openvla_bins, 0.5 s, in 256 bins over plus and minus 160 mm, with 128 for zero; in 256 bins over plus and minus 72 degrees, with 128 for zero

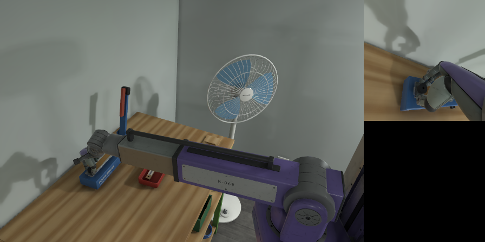R -368 194 1087, -2 83 55, -66 -43 62, 28, tips 15 26 121, 24 68 123, 5 69 123, -8 29 69, -17 31 60. Base. Camera 860, 4 -83 -56

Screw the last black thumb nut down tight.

128 128 128 132 42 70 78 128 128 128 128 129 128 129 128 128 127 129 132 128 128 134 128 128 128
